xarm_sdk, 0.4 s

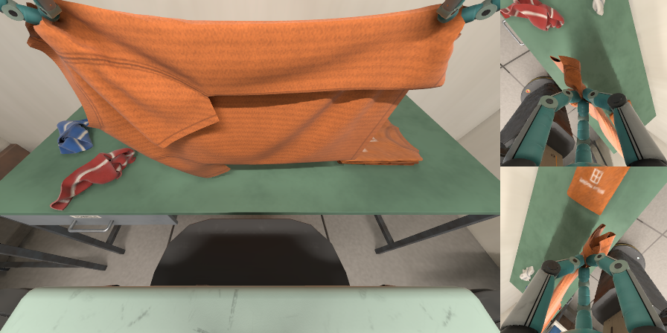R 405 -277 1286, 38 0 -93, -93 -1 -38, 3, tips 0 -6 146, 8 7 146, -10 7 143. L 402 277 1287, 38 0 -93, 93 1 38, 3, tips 0 6 146, 4 -10 145, -10 -6 141. Base. Head 0 52. Camera 99 0 1333, 61 0 -79, 0 -100 0
right.set_servo_cartesian([404.9, -277.4, 1286.4, -158.0, -0.2, -89.5])
right.set_gripper_position(19)
right.move_thumb(0.0, -5.7, 146.3)
right.move_index(8.0, 7.3, 146.1)
right.move_middle(-10.3, 6.6, 142.6)
left.set_servo_cartesian([402.0, 277.4, 1286.8, 157.7, 0.0, 90.4])
left.set_gripper_position(18)
left.move_thumb(0.0, 6.3, 145.9)
left.move_index(3.6, -9.9, 145.2)
left.move_middle(-10.1, -6.2, 140.9)
base.move(0.0, 0.0, 0.0)
head.move(0.0, 52.1)

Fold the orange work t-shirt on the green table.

right.set_servo_cartesian([367.5, -277.2, 1336.8, -153.9, -0.2, -89.4])
right.set_gripper_position(218)
right.move_thumb(0.0, 26.4, 121.1)
right.move_index(-27.5, -15.9, 109.4)
right.move_middle(17.5, -10.4, 117.7)
left.set_servo_cartesian([364.8, 277.4, 1337.2, 153.4, 0.0, 90.4])
left.set_gripper_position(196)
left.move_thumb(0.0, -24.6, 122.6)
left.move_index(-28.5, 16.1, 109.6)
left.move_middle(14.7, 8.2, 120.1)
base.move(0.0, -0.1, 0.0)
head.move(-0.2, 52.0)
